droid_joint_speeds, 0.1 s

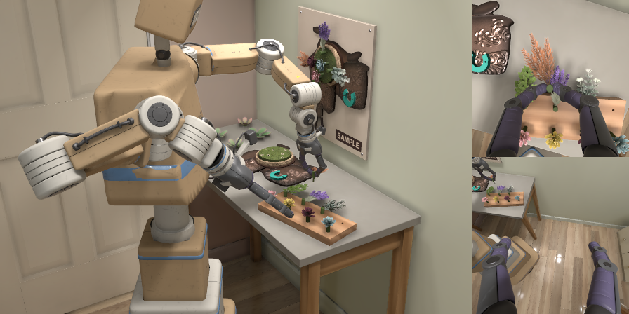R joints 77 121 -45 139 -57 36 -173, 263 -392 411, 53 42 -74, 61 -79 -2, 126, tips 0 -74 146, 0 74 147. L joints 89 31 -113 92 -73 -18 -69, 436 320 114, 19 23 -96, 76 -65 0, 6, tips 0 11 146, 0 -12 146. Torso joints 554. Base. Camera 256 -1435 983, -4 91 -42, 100 3 -3

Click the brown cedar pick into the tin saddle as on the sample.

[0.00, 0.00, 0.00, 0.00, 0.00, 0.00, 0.00, 0.00, 0.000, 0.000, 0.000, 0.000, 0.000, 0.000, 0.06, 0.58, -0.09, 0.19, -0.02, 0.04, 0.21, 1.00, 0.000, 0.000, 0.000, 0.000, 0.000, 0.000, -0.001, 0.000, 0.000, 0.00]
